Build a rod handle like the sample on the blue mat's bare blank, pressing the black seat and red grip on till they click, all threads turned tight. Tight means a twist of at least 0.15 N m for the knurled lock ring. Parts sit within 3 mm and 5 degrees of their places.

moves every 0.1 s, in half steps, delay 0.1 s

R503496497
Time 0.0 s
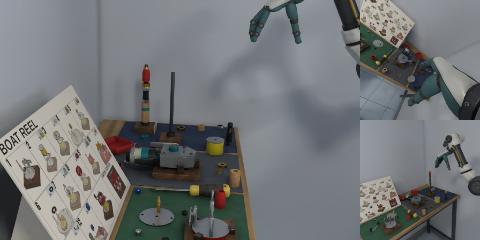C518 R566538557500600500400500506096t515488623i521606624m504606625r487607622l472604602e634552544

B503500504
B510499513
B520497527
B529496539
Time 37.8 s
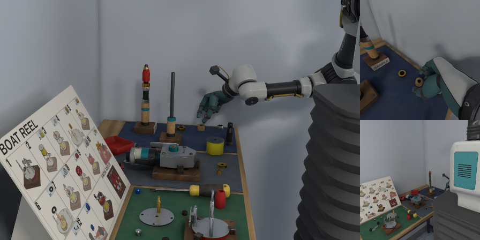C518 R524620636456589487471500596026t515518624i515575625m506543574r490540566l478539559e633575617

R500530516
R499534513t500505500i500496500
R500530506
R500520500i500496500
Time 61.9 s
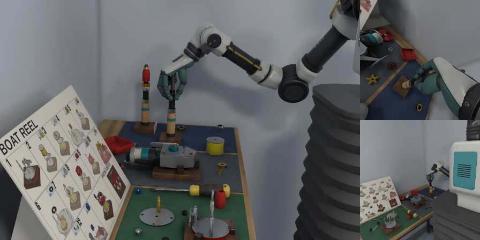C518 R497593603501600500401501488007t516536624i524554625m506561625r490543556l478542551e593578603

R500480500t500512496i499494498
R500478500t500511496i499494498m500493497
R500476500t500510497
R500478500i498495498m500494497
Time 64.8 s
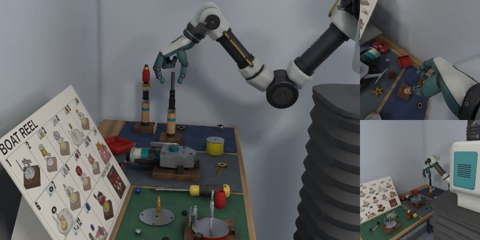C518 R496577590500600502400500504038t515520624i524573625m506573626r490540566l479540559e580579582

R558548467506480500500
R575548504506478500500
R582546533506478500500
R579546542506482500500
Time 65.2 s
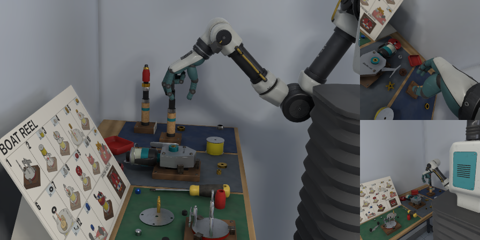C518 R505588582499600506400500492038t515520624i524573625m506573626r490540566l479540559e592587576

R563544536504488499500
R547540521504494499500
R532532506
R520522497
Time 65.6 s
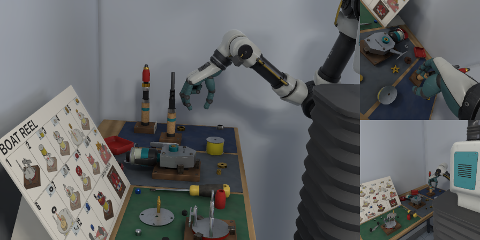C518 R518597590499600510402500482038t515520624i524573625m506573626r490540566l479540559e611588593

R509510496
hold
hold
hold
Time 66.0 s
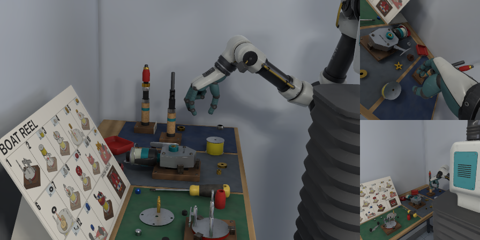C518 R521600590499599510402500482038t515520624i524573625m506573626r490540566l479540559e615588594

hold
R500496498
R498498499
R498498499
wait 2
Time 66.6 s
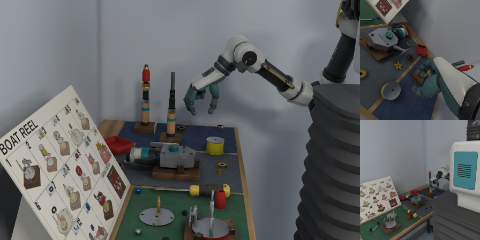C518 R521600590499599510402501482038t515520624i524573625m506573626r490540566l479540559e615588594

B500500499
B496500489
B490499472
B484499454
B480499444
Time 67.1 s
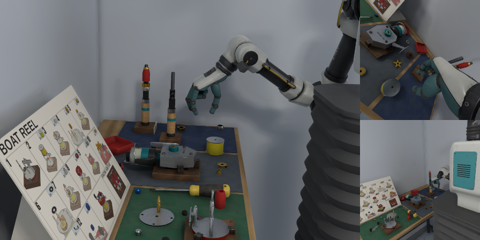C518 R524600594500599510401501486038t515520624i524573625m506573626r490540566l479540559e619588595

B480499444
B483499453
B490500470
hold
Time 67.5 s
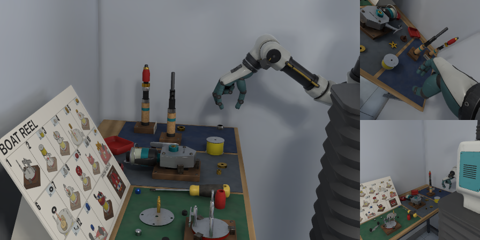C518 R546600610500599510400500501038t515520624i524573625m506573626r490540566l479540559e639588596

hold
hold
hold
hold
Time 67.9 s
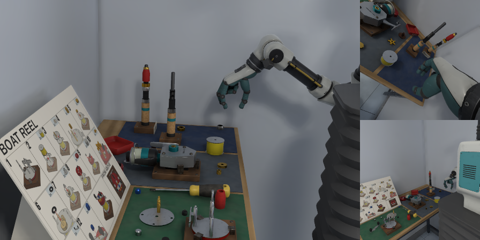C518 R547600611501599510400501503038t515520624i524573625m506573626r490540566l479540559e640588595

hold
hold
hold
hold
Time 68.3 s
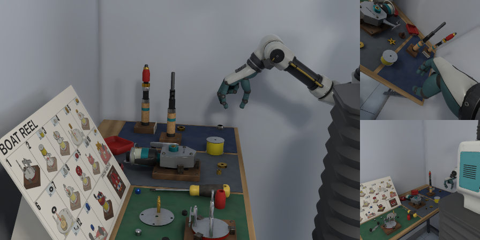C518 R548600611501599510400500503038t515520624i524573625m506573626r490540566l479540559e641588596

R497506511
R497516528
R492532551
R488544569
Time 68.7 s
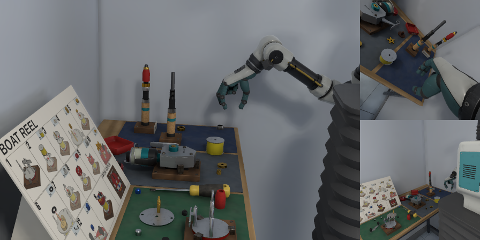C518 R547602614501599510400501503038t515520624i524573625m506573626r490540566l479540559e642587599

R486552586
R486552592500502502500
R489550587500504502500
R489546573
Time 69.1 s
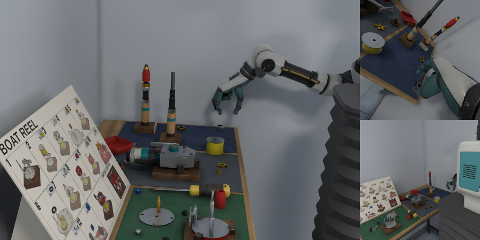C518 R545610628501599510400501503038t515520624i524573625m506573626r490540566l479540559e645581611

R494540551
R495530530502502501500
R499518511
hold
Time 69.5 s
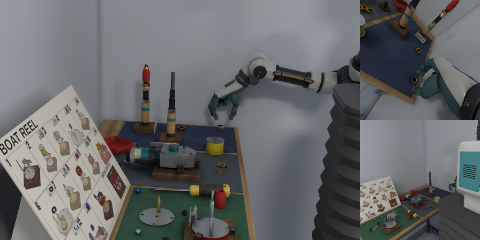C518 R543620642501599510400500505038t515520624i524573625m506573626r490540566l479540559e643578614

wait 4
R500496498
hold
hold
R494508500
R490522500
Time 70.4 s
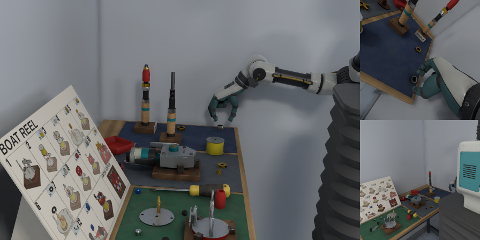C518 R543621642500599511400500506038t515520624i524573625m506573626r490540566l479540559e643579613

R490530500
R494530500
R498524499
R500518498
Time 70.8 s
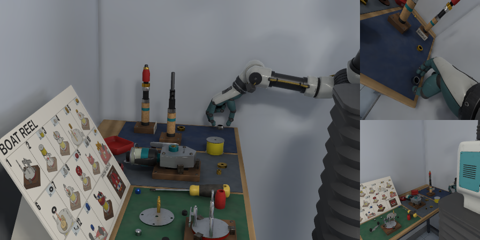C518 R541627643500599510400500506038t515520624i524573625m506573626r490540566l479540559e640581610

hold
hold
Ri500501500
hold
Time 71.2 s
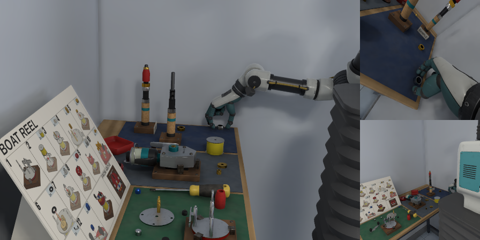C518 R541629642500599511400499506038t515520624i524572625m506573626r490540566l479540559e640582609

R502500500500500498500i500502500
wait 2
Rt500505500i500497500m500494499
R502498500
Ri500496500m500494499
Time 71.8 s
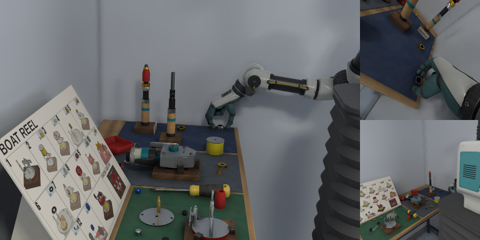C518 R541629643500599510400500505036t515521624i524573625m506572626r490540566l479540559e640581609

R501498498t500504500i500496500m500495500
Ri500496500m500496500
Rt500504500i500496500m500496500
Rt500504500i500496500m500495500
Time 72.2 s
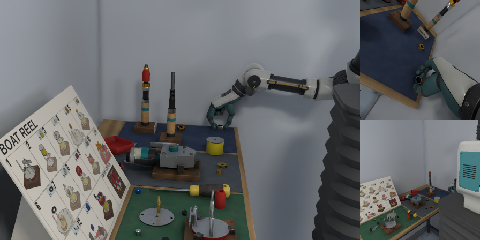C518 R541629643501599510400500506025t515527624i524569625m506564625r490540566l479540559e640581609

Rt499499500i500496500m500501500
Ri500496500m500501500
Ri500495500
Ri500495500
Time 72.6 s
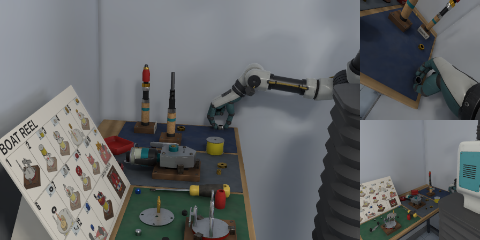C518 R541629643501599510400500506023t515527625i524565625m507564625r490540566l479540559e640581609

R499490494i500495500
R497478486t501503499i500499499m500499499
R489456472500498500500t501509498i499498499m500497499r500500499l500500499
R478434452500496500500t501510498i499497499m500495499r500500497l500500497
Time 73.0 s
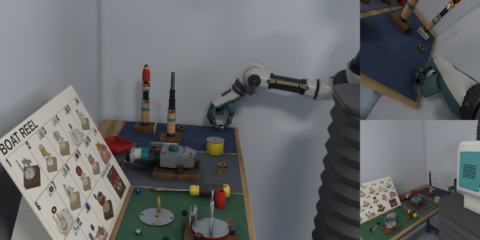C518 R541628642501599510400500506021t515526624i524560625m506564625r490540566l479540559e640581609

R468418440t501508499
R462408437500496500500t499500502i500497501m500497501r500500502l500499502
R458402447500496500500t499499502m500497501r500500503
R455396460t499501501i501496500m500496500
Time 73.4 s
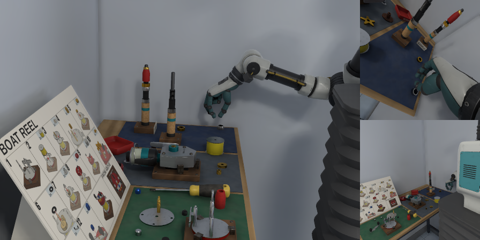C518 R536613632500599510400500503008t516535623i523558625m506559625r490540564l479539557e634583605

R454392472500498500500t500505500i500494500m500495500
R454388483t500505500i500495500m500495500
R454390491t500505500i500496500m500495500
R451388496500502500500t500505500
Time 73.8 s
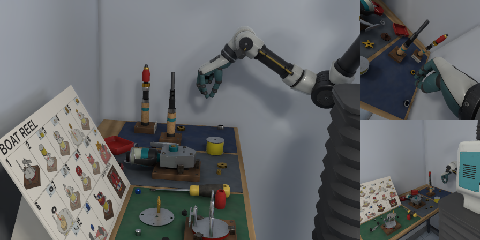C518 R527593626500599510400500502000t515538624i524552626m507554625r490540566l478539560e618581602

R447390495t500503499i500498499
R444394489500502500500t501507497i499496498m499496498r500500498l501501498
R438412476500504500500t500506498i499497499m499497499r500500497l501500497
R434436457t500504499r500500497l501500497
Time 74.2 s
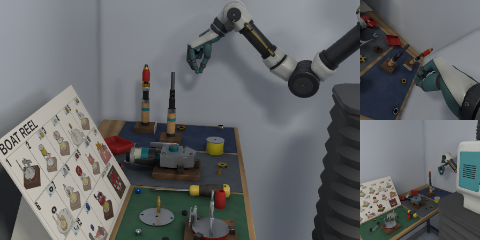C518 R516572625500599510400500503000t515541624i524550625m506551625r490540566l479539559e599572599

R435470436502504500500i499498499m500498499r500500497l500500498
R439496422r500501498l500501498
R451510426r500501498
R466506445
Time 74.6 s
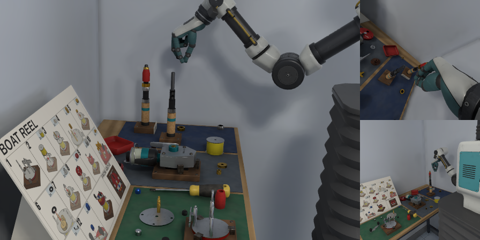C518 R503565614501599510400501505000t515541624i524550625m506550625r490540562l479539556e584565585

R481500466r500501499
hold
hold
R501498498
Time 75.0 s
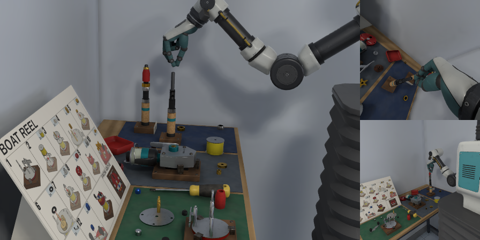C518 R498566606501599511400500505000t515541624i524550625m506550625r490541561l479540555e581563577

hold
hold
R501496498
hold
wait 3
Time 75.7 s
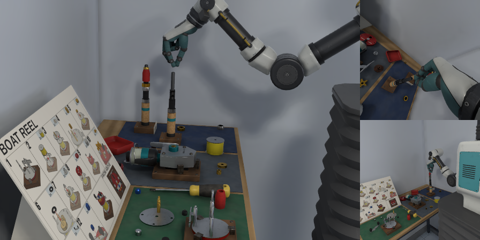C518 R498566606501599511400500505000t515541624i524550625m506550625r490541561l479540555e581563577

R503496497
hold
R503496497
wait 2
R500496510500504500500t501502499i500501500m500501500
R498494525498510500500t500493500i501509501m501510500r500500502l500500502
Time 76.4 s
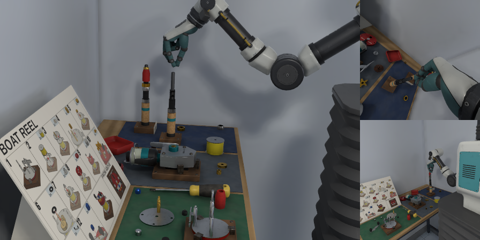C518 R498566606501599511400500505000t515541624i524550625m506550625r490541561l479540555e581564577

R491486546498518500500t500483501i500519501m500519501r500499505l500499504
R484478558498526500500t500480500i501520500m500520500l500499504
R484476566498532500500t500486500i499514500l500500502
R489484563496536501500r500500501
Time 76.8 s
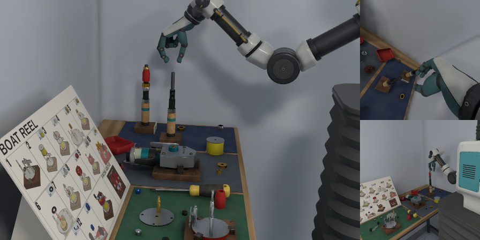C518 R495564616502600509402501519031t515524624i524570626m506570625r490540565l478539559e579560582

R506500556499538502500
R524518546499538502500
R547544532499538502500
R564560523499538502500
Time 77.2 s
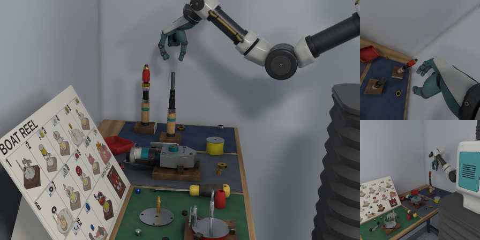C518 R497566627503600506410500543038t515520624i523573626m506573625r490540566l478539559e579558587

R573574513498534500500
R576576508498530500500
R575578502498528500500
R577580501498528500500
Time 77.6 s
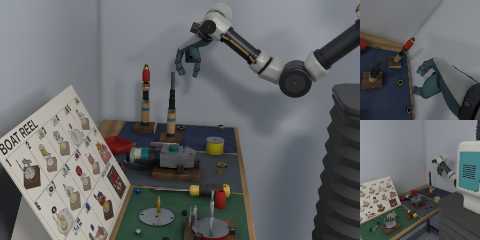C518 R511581630503600504422500563038t515520624i523573626m506573625r490540566l478539559e591571587

R577580503499530502500
R576580506499530502500
R573580511498532500500
R570580516498534500500
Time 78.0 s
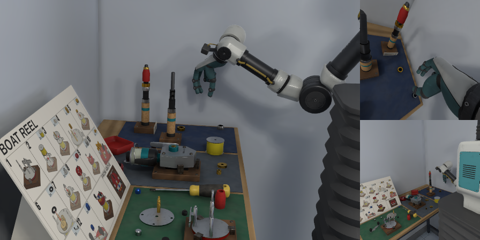C518 R526597631502600502437500577038t515520624i523573626m506573625r490540566l478539559e607582587

R564576523499538502500
R555568530500538502500
R543562532500534502500
R532558529499530502500
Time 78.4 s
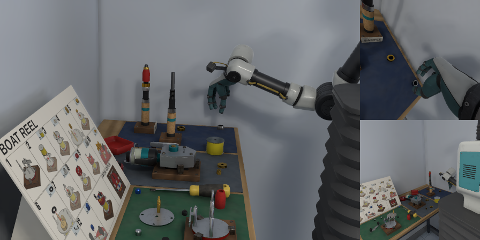C518 R537611636501600501455500589038t515520624i523573626m506573625r490540566l478539559e619587588

R520544522499522502500
R512530514500514500500
R505514505
hold
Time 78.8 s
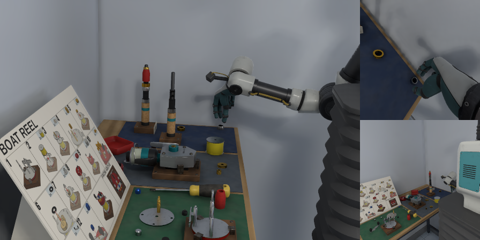C518 R541621641500600500471500596038t515520624i523573626m506573625r490540566l478539559e623588589

hold
hold
hold
hold
R500496498
hold
R500496498
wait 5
R501510504
R502522508
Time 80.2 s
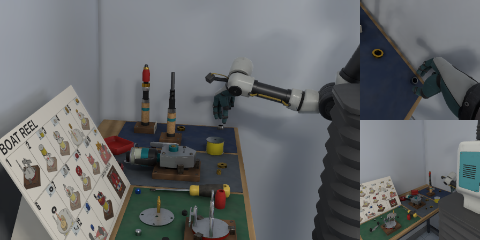C518 R541621641500600500471500596038t515520624i523573626m506573625r490540566l478539559e623588589

R502532508
R503532503
R502526500
R501516498
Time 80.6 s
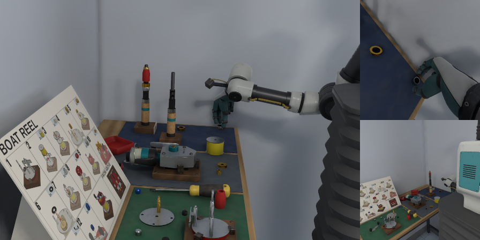C518 R541627642501600500471500596038t515520624i523573626m506573625r490540566l478539559e623588589

R501508498
hold
Ri501500499
hold
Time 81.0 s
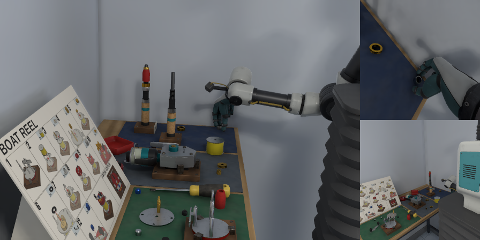C518 R541629642500600500471500596038t515520624i524573625m506573625r490540566l478539559e623588589

hold
R501500498t500505500i500496500m500496500
R501498498
Rt500505500m500495500
Rt500505500i500496500m500495500
Rt500505500m500496500
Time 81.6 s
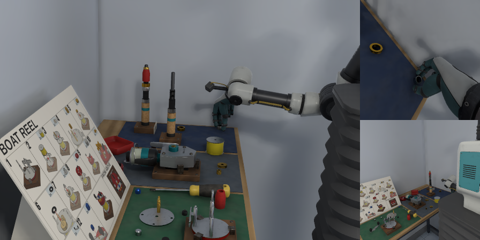C518 R541629642500600500471500596031t515523625i524569625m506569625r490540566l478539559e623588589

Rt500505499i500496500m500495500
R500498500t500506499i500496500m500495500
Rt500505500i500496500m500495500
Rt500499500i500496500m500501500
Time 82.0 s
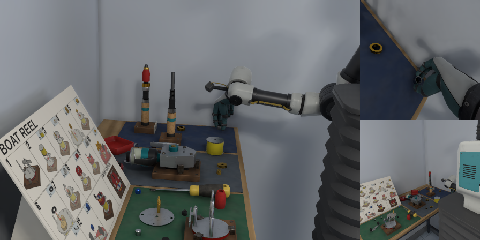C518 R542629642500600500471500596022t515527624i524565625m506563625r490540566l478539559e623588589

Rt500503499i499500500m500499499
Rt501508498i499499499m500496498r500500499l501500499
R501496498t501510498i499498499r500500497l501500497
R501490498t501508498
